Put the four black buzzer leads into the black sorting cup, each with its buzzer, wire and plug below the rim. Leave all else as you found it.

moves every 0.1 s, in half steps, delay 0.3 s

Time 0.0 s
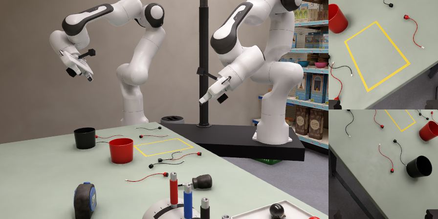C512 R409536592559565451473459413080e480465666 L532558531421561491508525597080e626458606

hold
R503502497497498503500 L504498496
R507502490494494508500 L513496490501496499500
R518504481490488515500 L526494481502492496500
R528506471484482524460 L539490471503490492500
R537510460476474536460 L556486461505486490500
R547514448472468546460 L568484453505482490500
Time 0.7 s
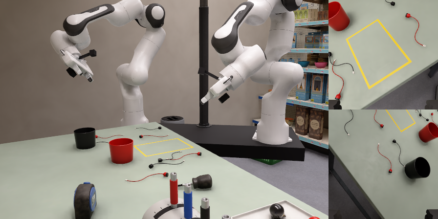C512 R411537589557566451480453414080e482466668 L535557529422562489506524597080e627458607

R556516439467460553500 L574480444505480490500
R560518432467454558500 L574480444503478489500
R563518430468452563460 L575480446503478489500
R564518428470450564478e496514534 L575482446502478490500
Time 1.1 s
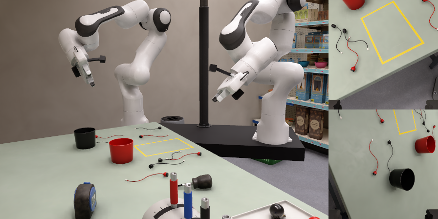C512 R419540580549572450513437423076e486469673 L547554520428568483497520598080e631458610

R564516428473448564500e485502519 L577480444500478492500
R564518428475446564500e476490504 L577480444500478492500
R564518428478444564500 L571482447502478493500
R566518427481444565500 L565484452502478493500
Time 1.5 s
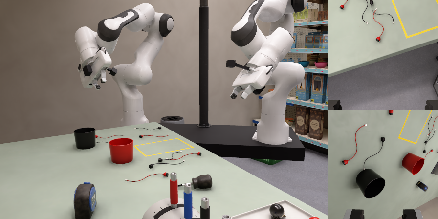C512 R433544564533579449568442455025e486473682 L564549508437573474482519597080e634458613

R566518427484444565500 L555486459500482494500
R566518427488442563500 L542488469499488496500
R566518427492442565500 L526494481500492497500
R566518427495442565500
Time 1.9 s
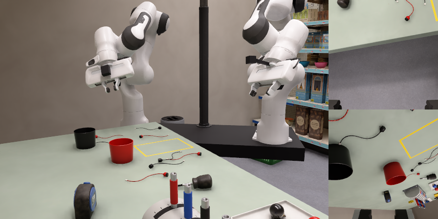C512 R447548548515584447598482500022e480468678 L580545496446577465467519593080e634458614

R566516427497442564500 L501500499
R566518427501442562500e534502422
R567516426505440564500e550512428
R567514426508440564500
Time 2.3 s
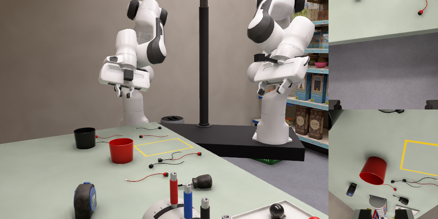C512 R461551532497584447585531543022e477463663 L584544493449578463463519591080e633458614

R566516427512442563500
R566516430515444563500
R566518430518444563500
R563518427521446563500e558548445
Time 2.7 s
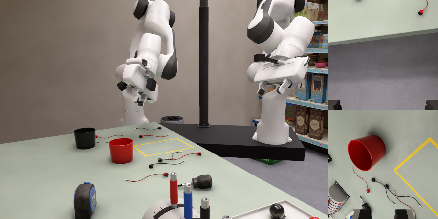C512 R475555516479582447534557574022e487465647 L584544493449578463463519591080e633458614

R562516428522448562500e554552446
R563514433525450559500e543550449
R553512439525456553500
R544510448523464545500
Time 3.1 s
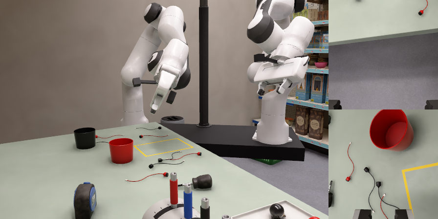C512 R490559500462576447473545585022e501475634 L584544493449578463463519591080e633458614

R535508459519472535500
R526506467515478527500
R516504479508486517500
R506502492
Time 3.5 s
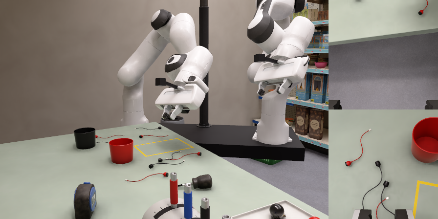C512 R501562487450569448436511576022e508485623 L584544493449578463463519591080e633458614

hold
hold
R499500499
R492506494500502500500
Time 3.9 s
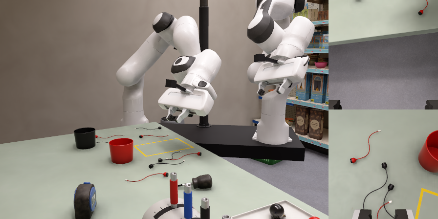C512 R504563484447567447429500570022e510489619 L584544493449578463463519591080e633458614

R482514487
R470526476500506500500
R459536468500508500500
R453544462500508500500
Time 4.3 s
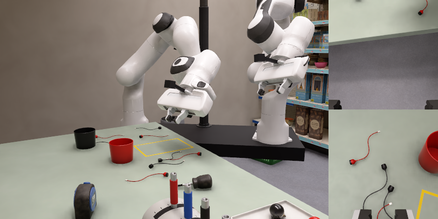C512 R503564483447567448430500571022e510489618 L584544493449578463463519591080e633458614

R453544465499506499500
R465538472499504499500
R477530481500504500500
R489522491
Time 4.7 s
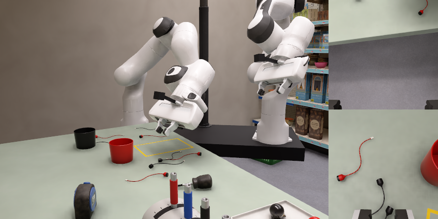C512 R494572476444567451434500575022e510495610 L584544493449578463463519591080e633458614

R494514497
R499506499
R500502500
hold
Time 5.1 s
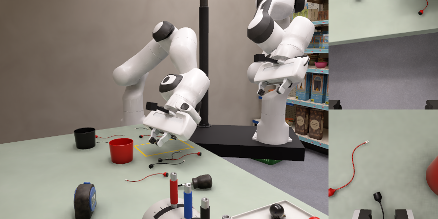C512 R489578472443567452436500577022e510500604 L584544493449578463463519591080e633458614

hold
R500500500
R500504500
R500506500
R500508500
R500508500
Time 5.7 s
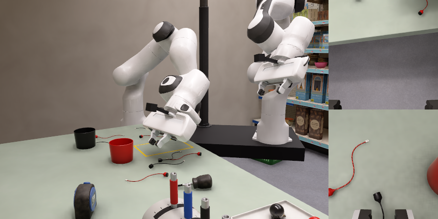C512 R489579472443567452436500577022e510501604 L584544493449578463463519591080e633458614

R500508500
R500508500
R500508500
R500508500
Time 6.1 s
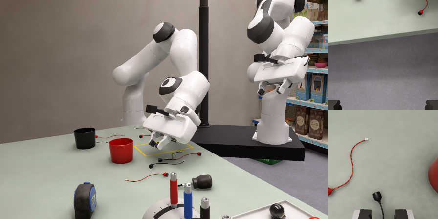C512 R489581472443567452436500577022e510502604 L584544493449578463463519591080e633458614

R500508500
R500508500
R500508500
R500508500
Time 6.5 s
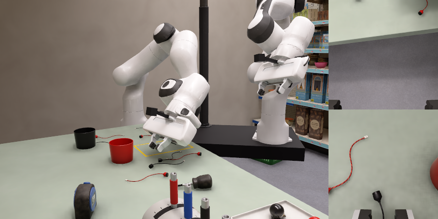C512 R489582472443567452436500577022e511502603 L584544493449578463463519591080e633458614

R500510500
R499508499
R500508500
R500508500
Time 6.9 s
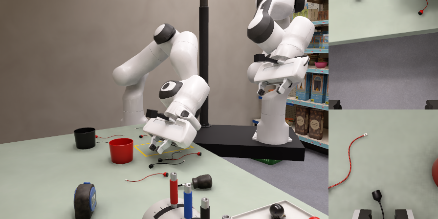C512 R489584472443567452436500577022e511503603 L584544493449578463463519591080e633458614

R500508500
R500508500
R500508500
R500508500
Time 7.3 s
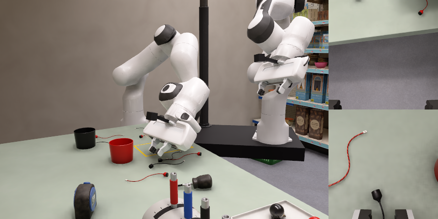C512 R489586472443567452436500577022e511505602 L584544493449578463463519591080e633458614

R500508500
R500508500
R500508500
R500508500
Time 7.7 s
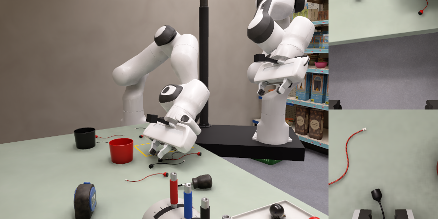C512 R489588472443567452436500577022e512506602 L584544493449578463463519591080e633458614

R501508501
R500508500
R500508500
R500508500
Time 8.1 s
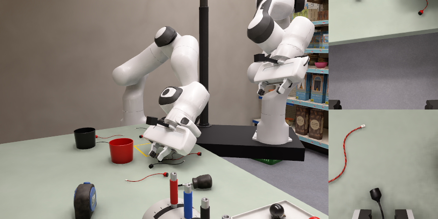C512 R489590472443567452436500577022e512507602 L584544493449578463463519591080e633458614

R500508500
R500508500
R500508500
R500508500
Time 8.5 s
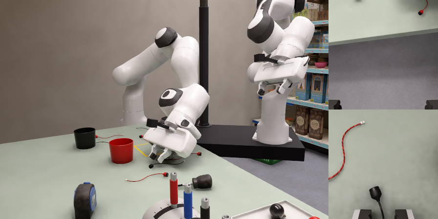C512 R489591472443567452436500577022e512508601 L584544493449578463463519591080e633458614

R500508500
R500508500
R500508500
R500508500
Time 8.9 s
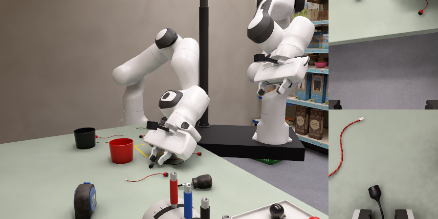C512 R489593472443567452436500577022e512509601 L584544493449578463463519591080e633458614

R500500500
hold
hold
hold
hold
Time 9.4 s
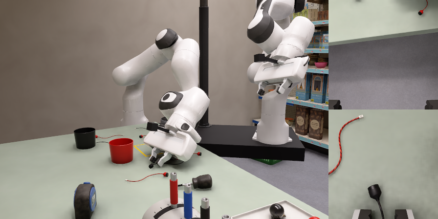C512 R489594472443567452436500577022e512509601 L584544493449578463463519591080e633458614

hold
hold
R500502500500500500495
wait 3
R500502500500500500495
hold
R500502500500500500497
hold
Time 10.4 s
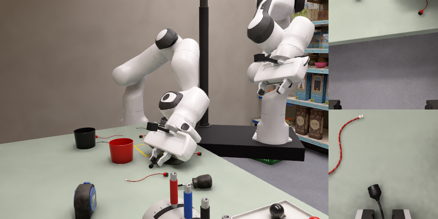C512 R489594472443567452436500577017e512509601 L584544493449578463463519591080e633458614

R500502500500500500497
hold
R500502500500500500497
hold
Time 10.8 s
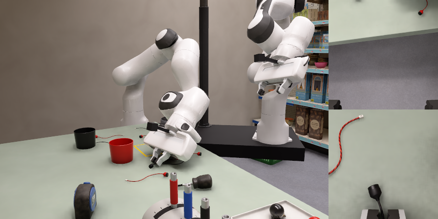C512 R489594472443567452436500577008e512509601 L584544493449578463463519591080e633458614

hold
R500492500
R500482500
R499462499
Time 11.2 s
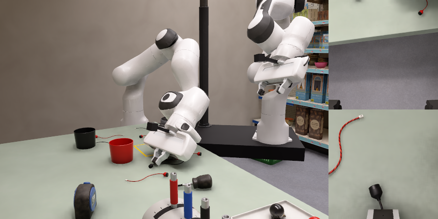C512 R489594472443567452436500577000e512509601 L584544493449578463463519591080e633458614

R500448500
R500430500
R500418500
R499408499
